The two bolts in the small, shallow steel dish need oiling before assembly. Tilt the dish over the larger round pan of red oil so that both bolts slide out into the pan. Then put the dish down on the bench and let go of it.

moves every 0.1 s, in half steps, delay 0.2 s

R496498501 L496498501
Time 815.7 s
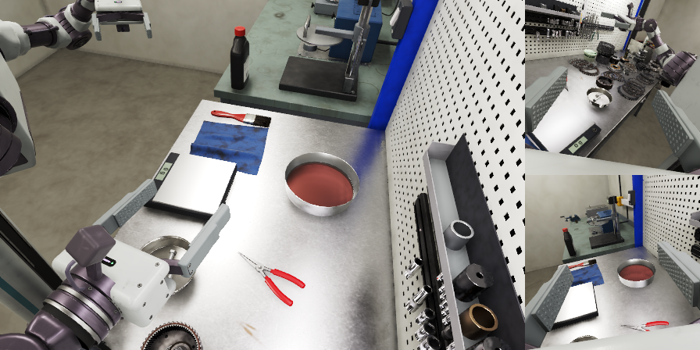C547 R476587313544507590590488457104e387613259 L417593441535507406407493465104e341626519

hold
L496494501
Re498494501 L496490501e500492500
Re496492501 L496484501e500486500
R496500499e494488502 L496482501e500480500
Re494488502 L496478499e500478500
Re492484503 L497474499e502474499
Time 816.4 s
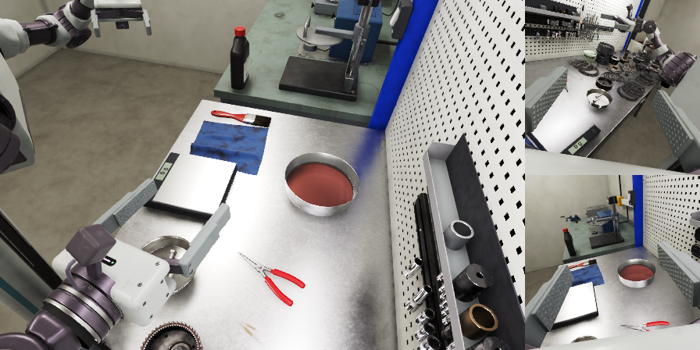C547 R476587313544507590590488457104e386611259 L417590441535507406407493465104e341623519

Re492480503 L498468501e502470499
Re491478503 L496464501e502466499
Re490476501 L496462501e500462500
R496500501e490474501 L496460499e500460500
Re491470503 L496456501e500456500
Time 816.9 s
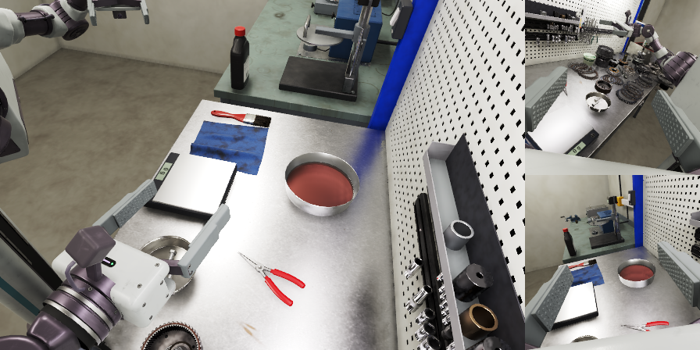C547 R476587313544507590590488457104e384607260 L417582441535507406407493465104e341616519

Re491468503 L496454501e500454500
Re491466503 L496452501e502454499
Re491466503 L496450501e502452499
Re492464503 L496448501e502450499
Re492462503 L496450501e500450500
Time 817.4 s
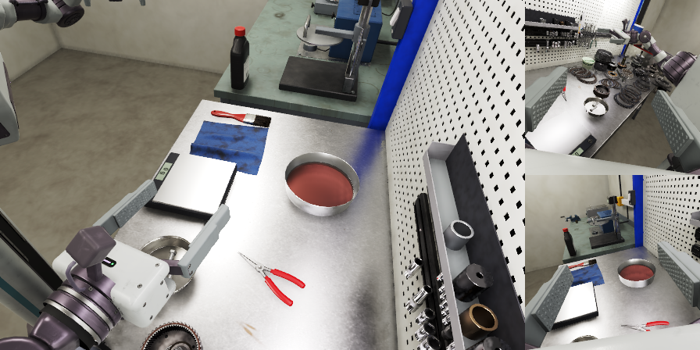C547 R476587313544507590590488457104e381599261 L417571441535507406407493465104e342605519

Re492462503 L496450501e500452500
Re494464502 L496450499e502452499
Re497464503 L496450499e502452499
Re497462503 L496450501e502452499
Re497460503 L496452501e500452500
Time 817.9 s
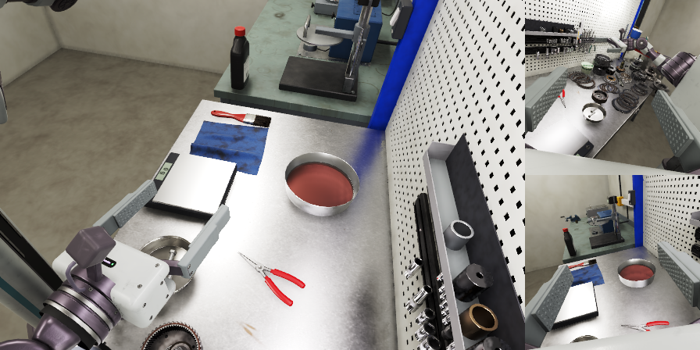C547 R476587313544507590590488457104e379590261 L417559441535507406407493465104e342592519

Re499460503 L496456501e498454501
Re499464503 L496458501e498456501
Re501466502 L496460501e500460500
R496496501e501470502 L496462501e502464499
Re503472501 L496466499e502468499
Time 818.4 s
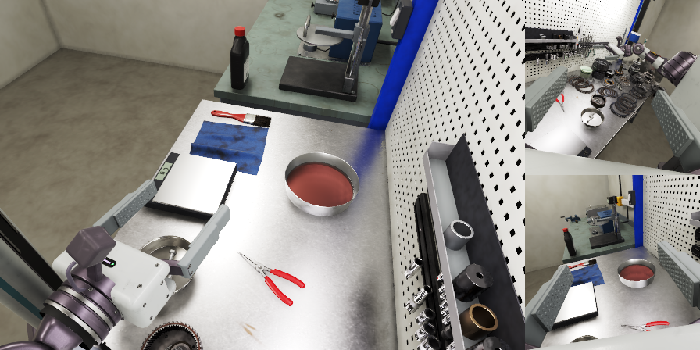C547 R476587313544507590590488457104e378581262 L417548441535507406407493465104e341581519

Re503478501 L496472499e502472499
Re503480501 L496474501e502476499
L496478501e502480499
L496482501e500484500
L496488501e500490500
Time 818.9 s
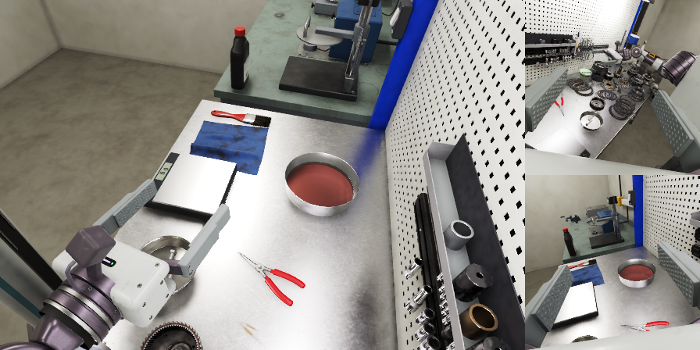C547 R476587313544507590590488457104e378576262 L417542441535507406407494465104e341575519

Le500494500
hold
hold
R503500501498502501460
R525516504491506505460
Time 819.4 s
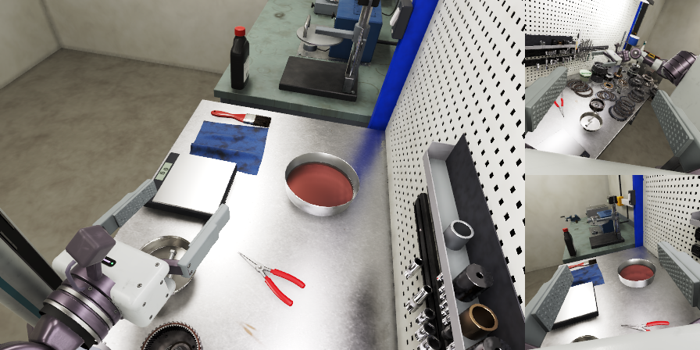C547 R476587313544507590590488457104e378575263 L417540441535507406407493465104e341573519

R550536511485512511460
R566554516478518516460
R569562517475522519460
R561566519473522520460e540496501
R551564521473522520461e539500504
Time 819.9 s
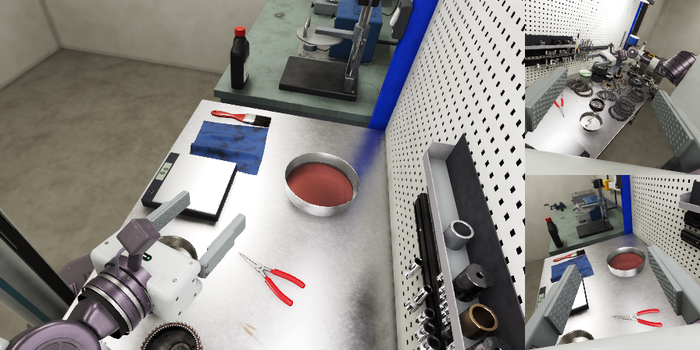C547 R488597316551523583586490450071e386573262 L418540441535507406407493465104e341573519

R539564523473522520500
R529564524473524520500
R517564526473524520500
R510562528473524520500
R498562530474522522500e539488504
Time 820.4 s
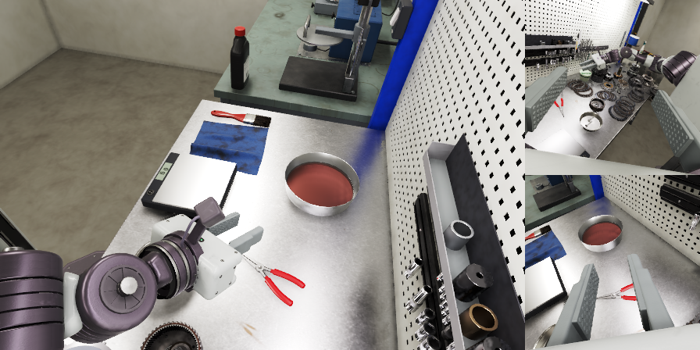C547 R498613321559549564577491436032e394572263 L417540441535507406407493465104e341573519

R487562532472522522500e544486504
R477562533473522520500e549482507
R467562534473522520500
R455562536473522520500e576448512
R445560538473522520500e597426520
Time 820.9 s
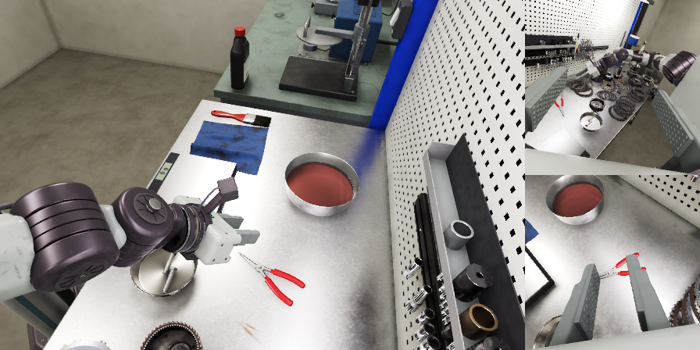C547 R496629329558571540565488425032e405568264 L418540441535507406407493465104e341573519

R433560539473522520500e623414541
R426560542473522520500e648420568
R417560543473520520500e660440600
R411558543475520519500e664470635
R407556544477520518500e659508666
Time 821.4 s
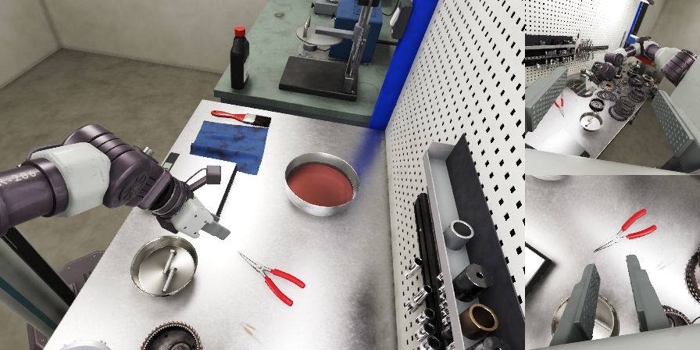C547 R480644339550586512554480418032e434550276 L417540441535507406407494465104e341573519

R407550544479518518500e647526697
R405546543480518517500e625532732
R406542540480518515500
R411538536480516511500e558538748
R419534529482514510500e521534712
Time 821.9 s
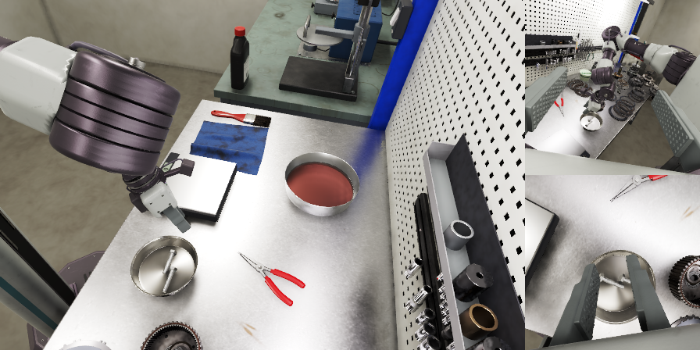C547 R457657350536593490545474415032e466556323 L418540441535507406407493465104e341573519

R446520516487510506500e502522630 L495498497
hold
hold
hold
hold
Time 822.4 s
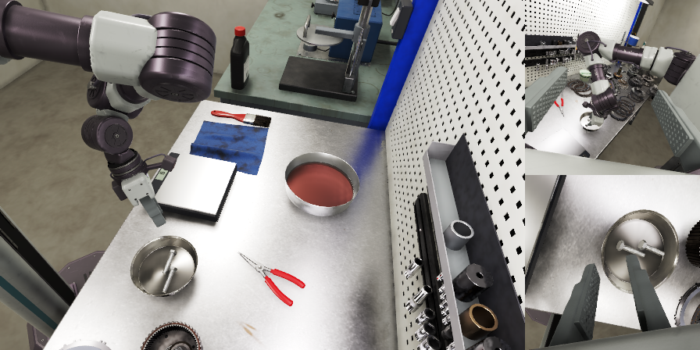C547 R446662354531593480541468414032e469561352 L417540442535507406407494465104e341574519

hold
R499498503
R497496503
hold
hold
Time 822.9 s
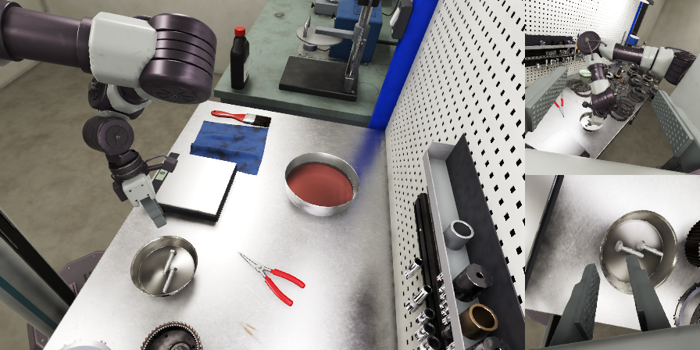C547 R446662354531593480541468414032e469561352 L417540442535507406407493465104e341574519

hold
R491528492
R485558488
R481582481
R482584483
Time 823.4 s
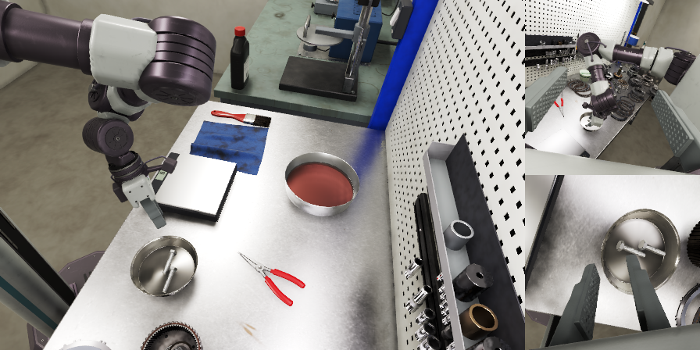C547 R445667353531593480541468414032e468566352 L417540441535507406407493465104e341574519

R485572486e482560466
R491556492e483548461
R494538496e485534461
R497528497e488524470
Re493512479
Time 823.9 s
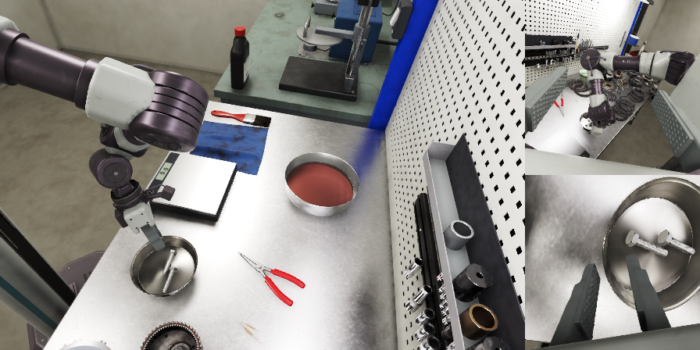C547 R443683351531593480541468414032e464580344 L417540441535507406407494465104e341573519

hold
R498498501
R497500499500500500468
R497498499
R497498499
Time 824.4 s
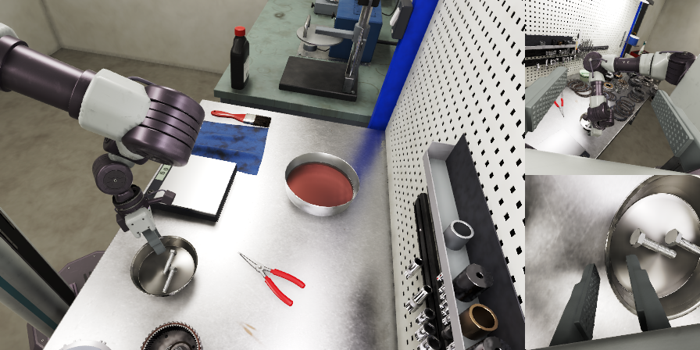C547 R443686351531593480541468414032e463582341 L417540441535507406407493465104e341573519

hold
hold
hold
hold
hold
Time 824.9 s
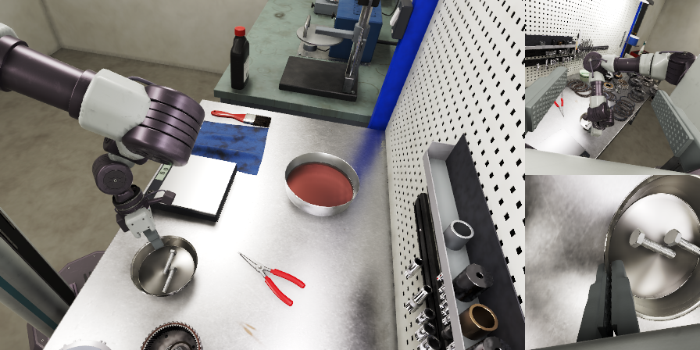C547 R443686350531593480541468414003e463582341 L417540441535507406407493465104e341574519

R498494501
R498474501
R501452502
R506438504
R509438508e518454534
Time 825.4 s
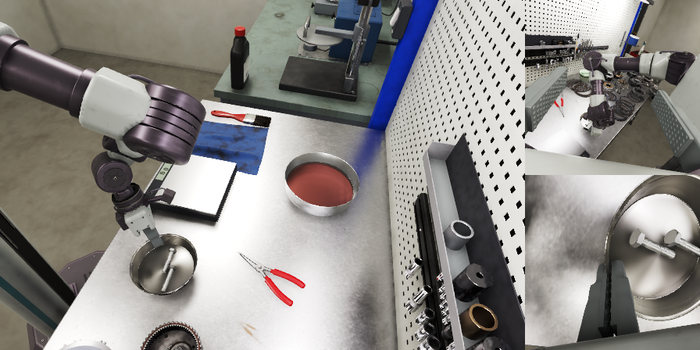C547 R443683351530593481541469414002e463581341 L417540441535507406407493465104e341574519

R506456506e511466532
Re506482523
hold
hold
hold
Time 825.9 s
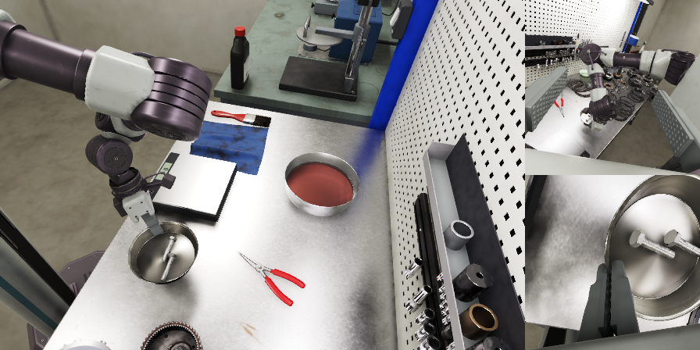C547 R444673352531593481541469414002e466573346 L417540442535507406407493465104e341574519

R497498499497500499500
R501492502
R513468514e510468518
R532444532e518432528
R556438553e520412529
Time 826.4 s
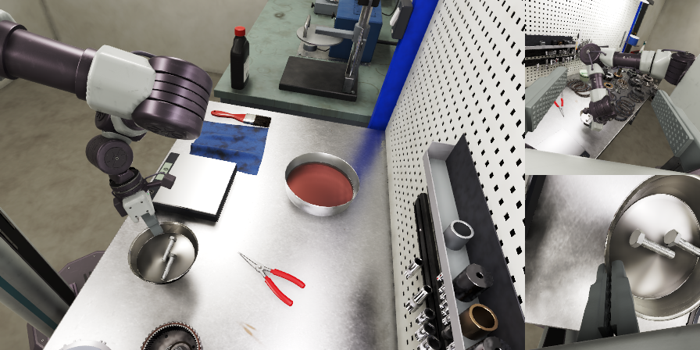C547 R445672353530593480541469414002e467571347 L417540441535507406407493465104e341574519

R571450567497502499500e517420520
R582468576499506498500e510444511
R588482578501508497500e506462513
R589488577504508499500e503480508
R588486578508508499500e502484506
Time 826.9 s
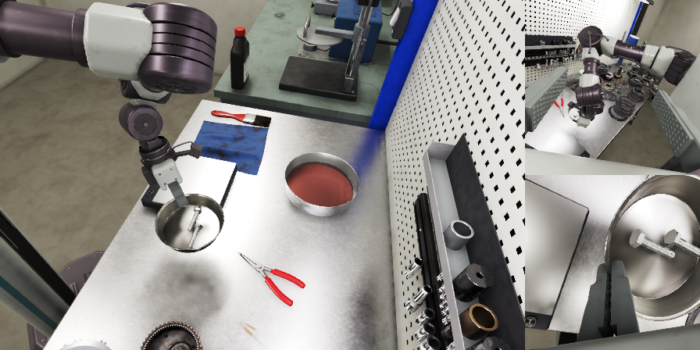C547 R462662369530593479538469413002e470555351 L417540442535507406407493465104e341574519

R589480577513510500500e501484504
R590476579518512498500e503482501
R589472577523512499500e503482495
R589468577527512499500e502484493
R593464576531514498500e501488491
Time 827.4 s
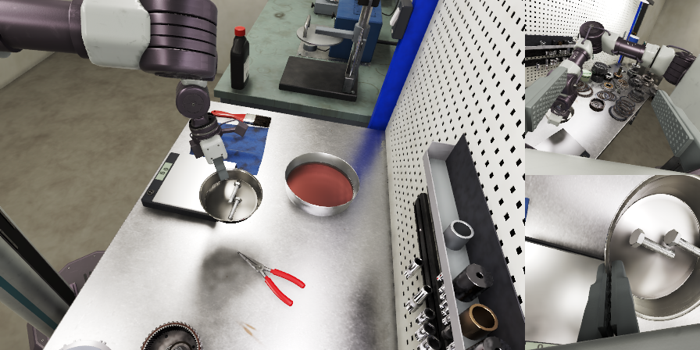C547 R485658389527596489530481407002e470551350 L417540441535507406407493465104e341573519

R593464574533514497500e500494500
R596466573533514497500e499500504
R596466573533512497500e499506515
R596466571534514495500e500516519
R598466570534514495500e498518526 Le510504499
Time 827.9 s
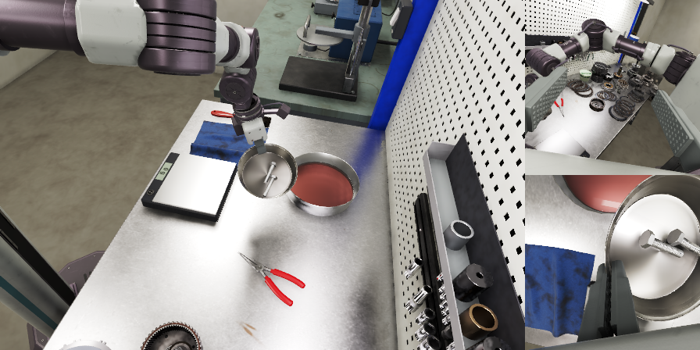C547 R509651407527595513519508402002e470550349 L417540441535507406407493465104e341573519

R599466568535516492500e499524536
R603464567535516492500e494528546
R599468562537516492500e494536551
R593468555537516492500
R580470545537516490500
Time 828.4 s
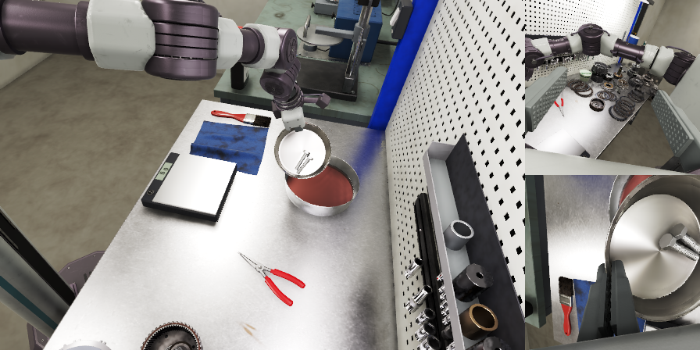C547 R534643425534586538508537408002e469556356 L418540441535507406407493465104e341574519

R568472534538516487500
R557478519538516487500
R542486507538516487500
R530494494538516487500
R518502483537518485500
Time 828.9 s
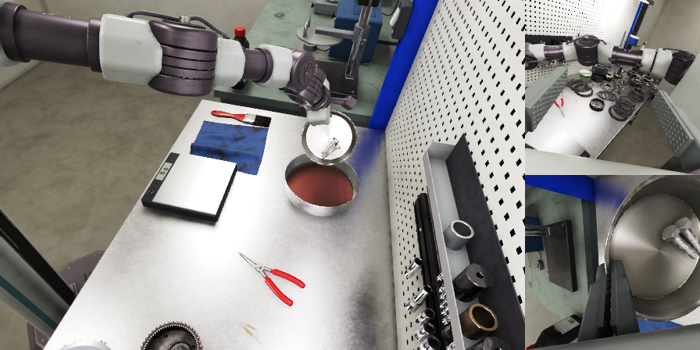C547 R551638432546567557502564423002e467566358 L417540442535507406407493465104e341574519

R506506473537518485500
R494506464537516485500
R487502460537514483500
R482498458536516482500
R480492458536516482500
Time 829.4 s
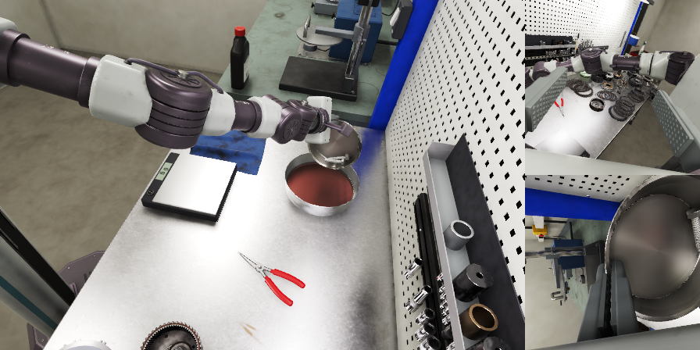C547 R554640426562541567503584446002e464580344 L418540441535507406407493465104e341574519

R478490459536514482500
R476488460535512480500
R476490460535512478500
R475492462533512478500
R475494468527510480500
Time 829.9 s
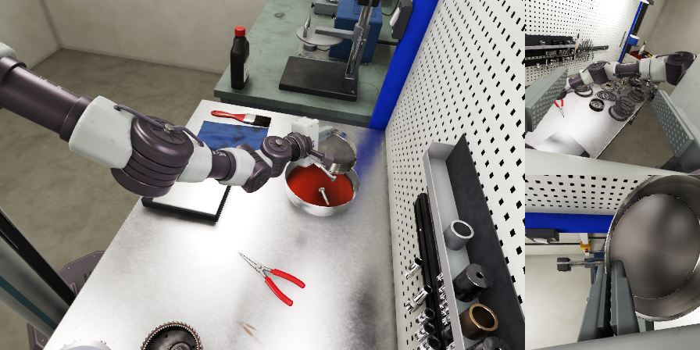C547 R550638416574510567512595472002e455595336 L417540441535507406407493465104e342574519

R483494480517506488500
hold
hold
R496494499
hold
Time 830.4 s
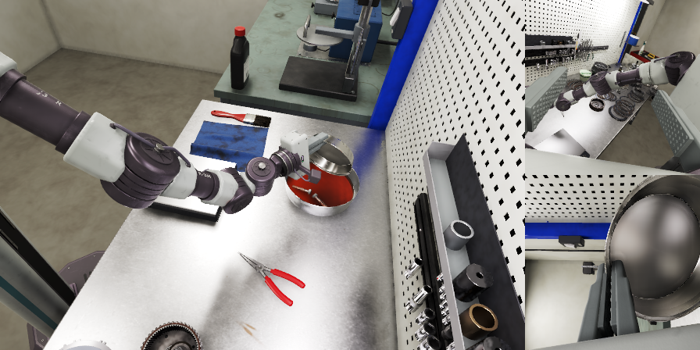C547 R547638412577496564519597484002e450603339 L417540441535507406407493465104e342574519

R496494499501500497500
hold
R496494499502500499500
hold
hold
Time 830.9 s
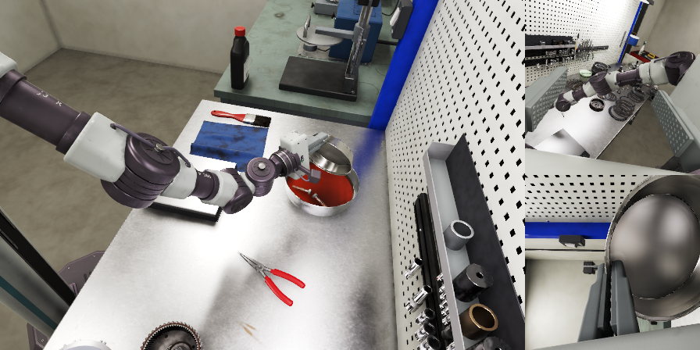C547 R547638412577495564519597484002e449603340 L417540441535507406407493465104e342574519

hold
hold
R496494499
R493492498
hold
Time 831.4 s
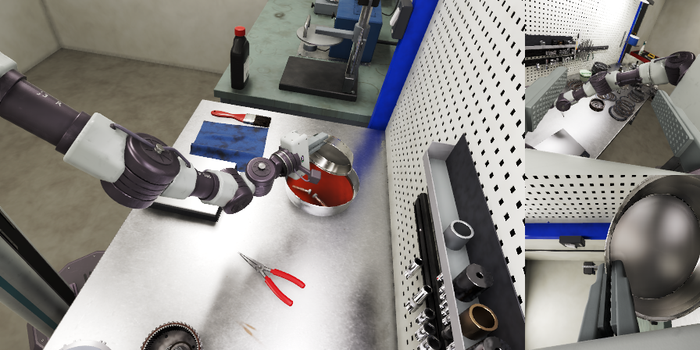C547 R547638412577495564519597484002e450603339 L417540441535507406407493465104e342574519

hold
hold
hold
R504494511491496505500
R512494523482492510500
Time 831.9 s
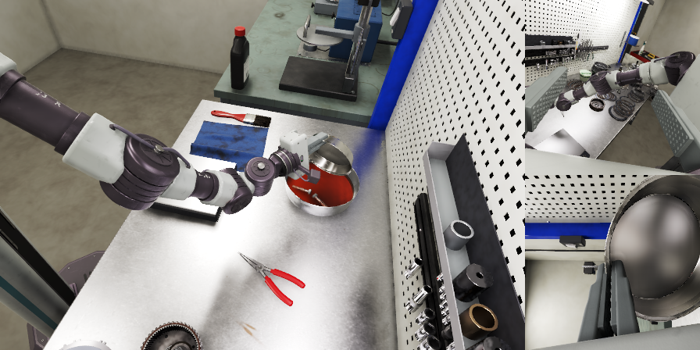C547 R546638411577495564519597484002e450603338 L417540441535507406407493465104e342574519

R519492532473490515500
R516500535468488519500
R515496537467486520500
R510492537468484517500
R505482532467484515500
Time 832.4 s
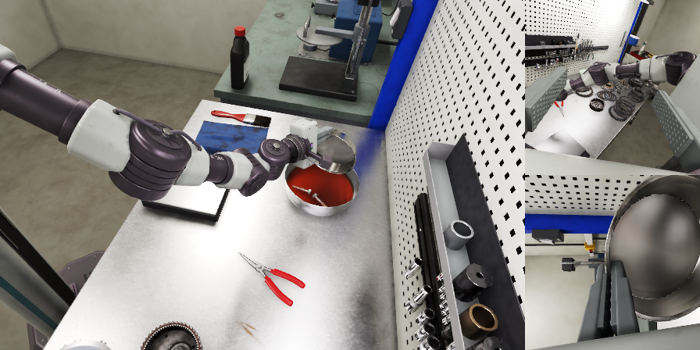C547 R550638418571517568509594467002e456593336 L418540441535507406407493465104e342574519

R497478528467484515500e536424526
R486476520467484515500e532424521
R475480508467484513500
R461488498464484512500
R450496489464484512500
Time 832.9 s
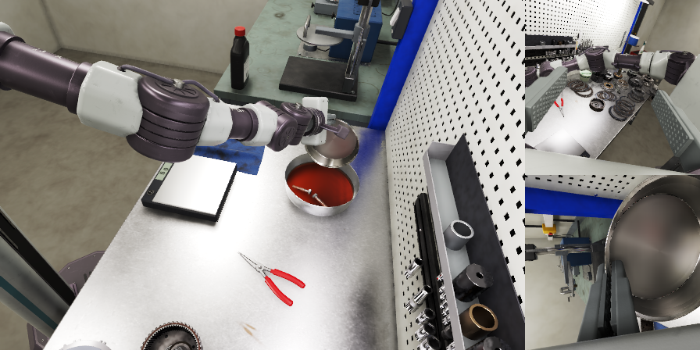C547 R550635425556548567502580441002e466572338 L418540441535507406407493465104e341574519

R437506481466482512500
R427514470465482510500
R414520459465484508500
R406520452465484508500
R397524444463484508500
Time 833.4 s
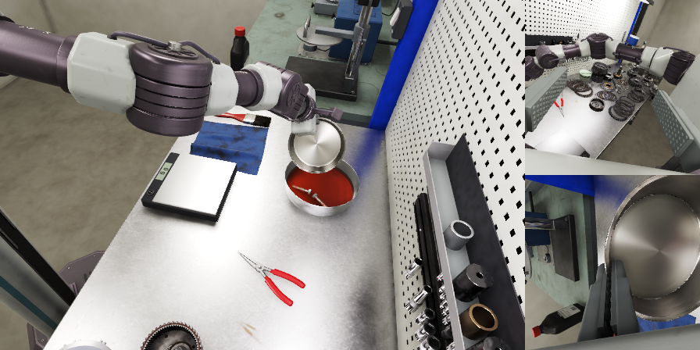C547 R535637420542572556506559420002e468560334 L418540441535507406407493465104e341574519

R394524441463482508500e501468485
R390526438462482506500e501472491
R392526435464484506500e500478494
R392528435463484504500e501482496
R393528433465484503500
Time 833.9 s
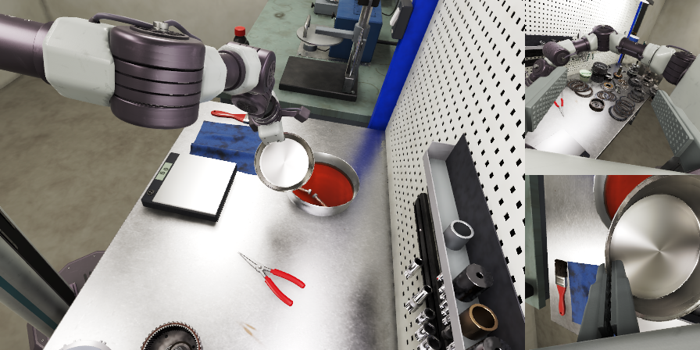C547 R510644405532588535515532407002e468552327 L417540441535507406407493465104e341574519

R395526432465484501500
R397526431466486501500
R399528431466486501500
R398530429466486501500e508502529
R402530428466486501500
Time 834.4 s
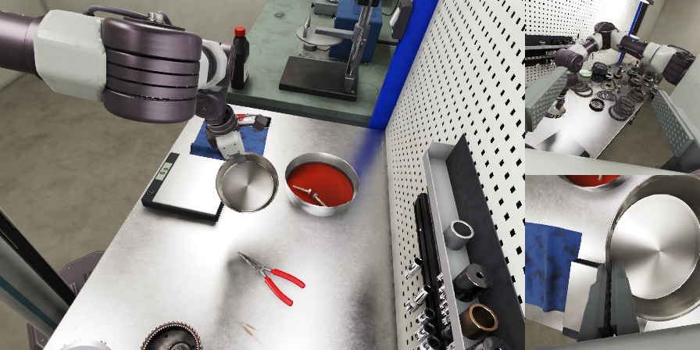C547 R486650388528595512526505404002e468551327 L417540441535507406407493465104e342574519

R403530425468486498500
R404530423468488498500
R406528422470490498500
R405528420473490496500e504532575
R408530421478490497500e501530584
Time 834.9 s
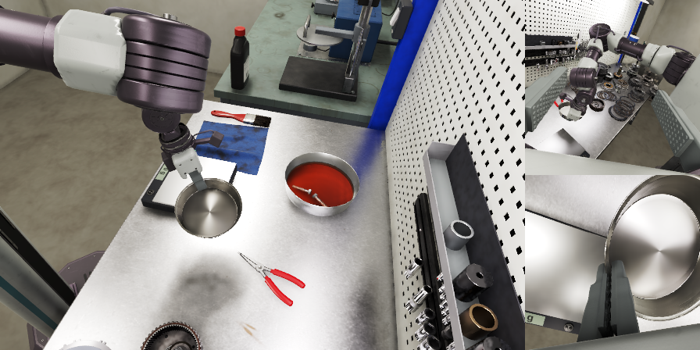C547 R464658370529595490536480409002e469555336 L417540441535507406407493465104e342574519

R414542426482494498500e495552571
R422558431487496500500e488574546
R440576446e481586513
R459584461e477586480
R475576477
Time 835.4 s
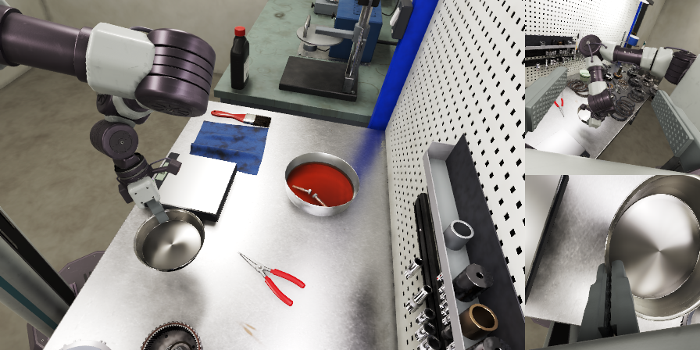C547 R445670353531593481541469414002e467569348 L417540442535507406407493465104e342574519

R487560486
R494540496
R497526499499500498500e490524482
R498512501e494514489
hold
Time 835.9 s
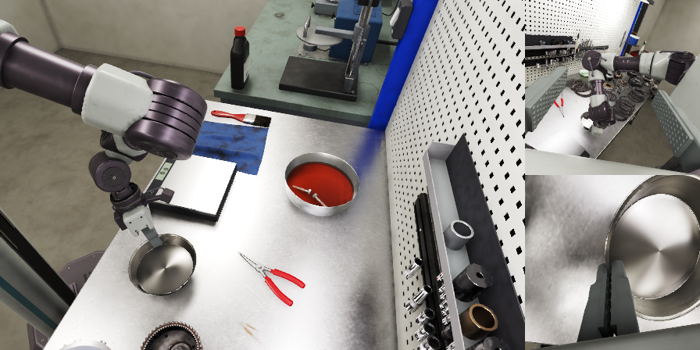C547 R442684350531593481541469414002e463581342 L417540441535507406407493465104e342574519

hold
hold
hold
R497498499497500499500
R499500498
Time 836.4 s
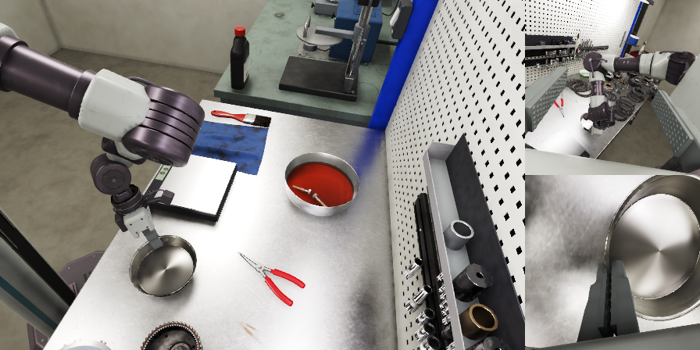C547 R442685350531593481541469414002e463582341 L417540441535507406407493465104e342574519

hold
hold
hold
R499500498500500500526
hold
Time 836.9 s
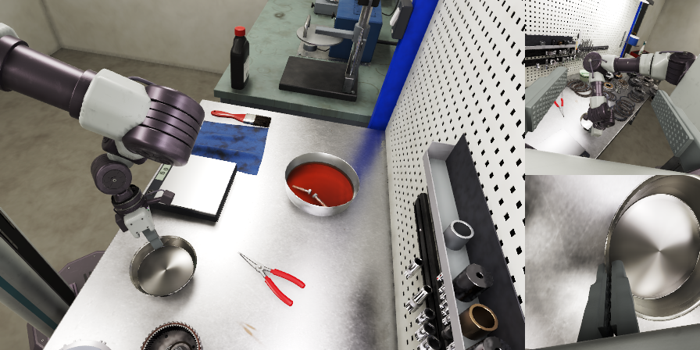C547 R442685350531593480541468414002e463582342 L417540441535507406407493465104e342574519

hold
hold
hold
hold
R498490501
